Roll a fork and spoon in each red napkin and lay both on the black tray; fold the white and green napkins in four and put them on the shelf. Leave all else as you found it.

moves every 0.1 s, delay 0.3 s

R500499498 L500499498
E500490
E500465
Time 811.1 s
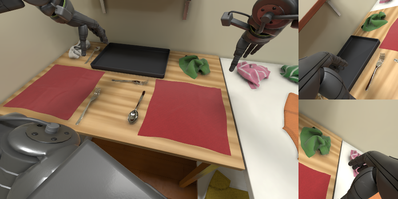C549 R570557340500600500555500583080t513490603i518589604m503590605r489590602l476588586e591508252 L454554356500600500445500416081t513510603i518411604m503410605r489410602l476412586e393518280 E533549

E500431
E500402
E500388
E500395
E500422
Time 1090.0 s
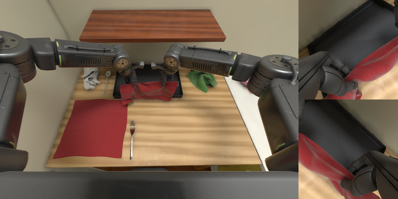C557 R519628354494591460497540591001t514536603i518550606m503549605r489544603l477545592e583562306 L482628353515590460502459409002t516468605i520452605m504454605r489454603l477456592e420548308 E500557

Re501512501 Le498511499
Re501512501 Le498511499
Re501512501 Le498512498
Re500513501 Le498513498
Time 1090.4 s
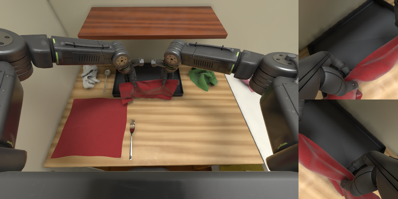C557 R519623354494591460498540592001t514536603i518550606m503549605r489544603l477545592e584560306 L482623353515590460502459409002t516468605i520452605m504454605r489454603l477456592e418545307 E500557

Re500513501 Le498514498
Re500513501 Le499514498
R500499499e500514501 Le499514498
Re500515501 L500499499e499515498
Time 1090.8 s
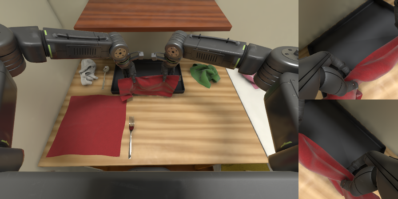C557 R519616354494591460498540592001t514536603i518550606m503549605r489544603l477545592e584556307 L482616353515590460502459409002t516468605i520452605m504454605r489454603l477456592e417541307 E500557

Re499514501 Le500514498
R500499499e499512501 L500500499e500512499
R500500499e499510501 Le501510499
Re498507501
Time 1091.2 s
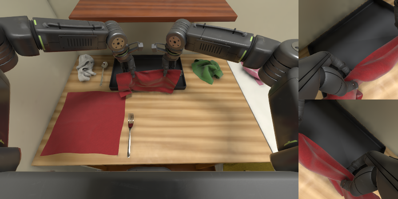C557 R519606354494591460497540592001t514536603i518550606m503549605r489544603l477545592e585551307 L482606353515590460502459409002t516468605i520452605m504454605r489454603l477456592e416537305 E500557

hold
hold
hold
hold
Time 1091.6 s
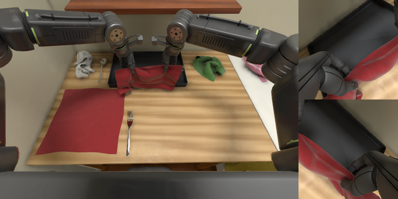C557 R519601354494591460498540592001t514536603i518550606m503549605r489544603l477545592e585549307 L482601353515590460502459409002t516468605i520452605m504454605r489454603l477456592e416534305 E500557

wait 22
R500498503504500500500e501496499 L500497504504500500500
R499496508509500500500e500494500 L499496509509500500500
R498493513514500501500 L498493515515500500500
R497491517518500501500 L497492518518500500500
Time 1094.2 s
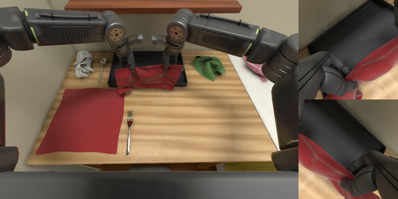C557 R519601354494591460498540592001t514536603i518550606m503549605r489544603l477545592e585549307 L482601353515590460502459409002t516468605i520452605m504454605r489454603l477456592e416534305 E500557

R498492520520500501500t500510496 L497492521521500501500
R498493522522500500500t500513494i499489496m500496498 L498492523522500501500
R498494523521500501500t501516493i499487495m500495498 L499494524522500501500
R498496523521500501500t501518491i499485494m501494497 L499495524521500500500
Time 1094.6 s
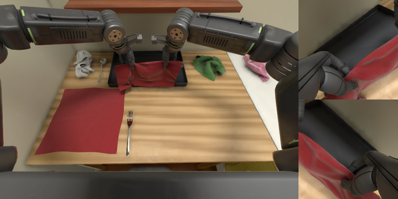C557 R518599359494596473497527596001t514536603i518550606m503549605r489544603l477545592e586547306 L481599358515595473501472404002t516468605i520452605m504454605r489454603l477456592e415533304 E500557

R499497524519500501500t502521489i498484493 L499497523519500500500
R499499524518500501500t502523488i498482493m501493497 L499499523518500500500
R499500525518500501500e496506502 L500500524518500500500e503508503
R500502525517500500500 L500501525517500500500
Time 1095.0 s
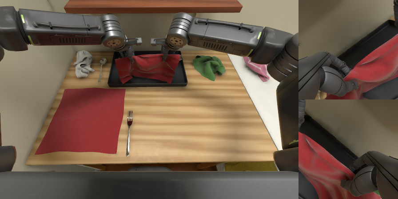C557 R518597369493600500497500600000t515537603i519550606m503549605r489545603l477545592e587548306 L481597369514599501501501400002t516468605i520452605m504454605r489454603l477456592e414533304 E500557

R500502526517500500500t501523487i495482492m500492496l500499500 L500501526516500500500r501506497
R500502526515500500500r501497499 L500501526515499500500
R500503526514500501500 L500502526514499499500
R500503526512500501500i499481492 L500502526512499499500
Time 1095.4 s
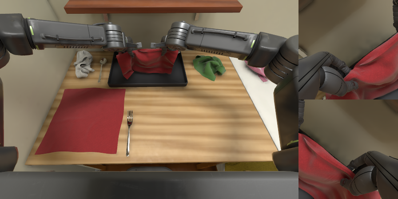C557 R518597378492598518497481598000t516537603i523549606m504549605r489545603l477545592e586549306 L481598377513597519501519402002t516468605i520452605m504454605r489454603l477456592e415536305 E500557

R500503527510500500500t502522488 L500503527510500500500
R500503528508501500500 L500503528508500500500
R500504529507501500500e481507506 L499503529507500500500e518512508
R500504530506500500500 L499503529506500500500
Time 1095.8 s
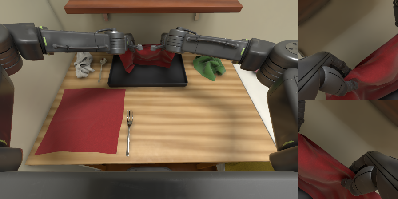C557 R517598388492594534497466594000t515538602i517551606m503549605r489544603l477544592e584554307 L481598388514593534501534406002t516468605i520452605m504455605r489454603l477456592e417541306 E500557

R500504528506500500500 L499504528506500500500
R500505525505500500500 L500505525505500500500
R500506519 L500505519504499500500
R500507514502500500500 L500506513
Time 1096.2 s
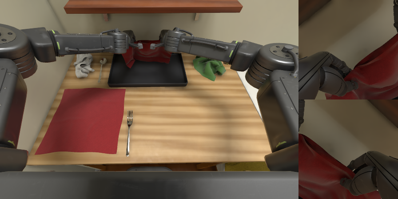C557 R517600400492590543497457590000t517538602i522550606m503549605r489544603l477544592e576557309 L480600399513590542500543410002t516468605i520452605m504455605r489454603l477456592e424547309 E500557

R500508506 L500507505
R500509500499500500500 L500508500499500499500
R500510495497500500500 L500510495497500499500
R500512493495500500500 L500513493495500500500
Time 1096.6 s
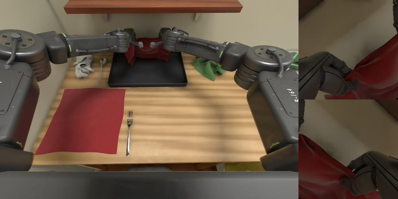C557 R517602407492589546497454589000t517538602i522550606m503549605r489544603l477544592e571559310 L480602406513588546501546411002t516468605i520452605m504454605r489454603l477456592e428551311 E500557

R500515491493500500500 L500515491493500500500
R501516490492500500500 L500515490492500500500e506499502
R501516488491500500500 L500515488491500500500e507496503
R501515487490500500500 L501514488491500500500e507495502
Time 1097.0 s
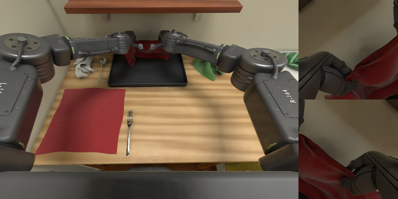C557 R517605406492590543497457590000t517538602i522550606m503549605r489544603l477544592e571561310 L480606406514589543501543410002t516468605i520452605m504454605r489453603l477456592e428552311 E500557

R500514487490500499500 L500514487490499500500e505498501
R500512488491500499500 L500512488491499500500e503500500
R500511488491500499500e496498501 L500511487491499500500e503500501
R500510487491500500500e498498501 L500510487491500499500e503499501
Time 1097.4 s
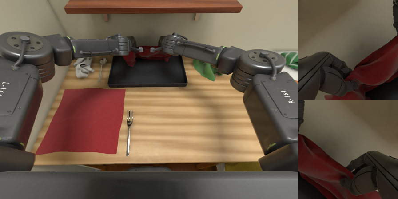C557 R517612403492594534497466594000t517538603i522550606m503549605r489544603l477544592e571561310 L481612402514593534500534406002t516468605i520452605m504454605r489454603l477456592e429551311 E500557

R500509486491500500500e498497501 L500509486491500499500
R500509484491500500500 L500509484491500500500
R500508484491500500500 L500508484491500500500
R500508483491500500500 L500508484491500500500
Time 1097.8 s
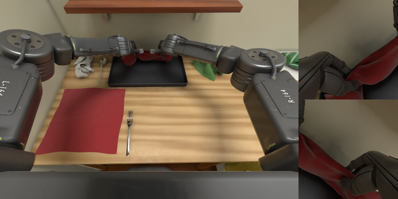C557 R517616399493597523497477597000t517538603i522550606m503549605r489544603l477544592e571560310 L481616398514596523501523403002t516468605i520452605m504454605r489454603l477456592e430550311 E500557

R500508484492500500500 L500508485492500500500
R500507485492500499500 L500507485493500500500
R500505488494500499500 L500505487494499500500
R500503490495500500500 L500503490495499500500
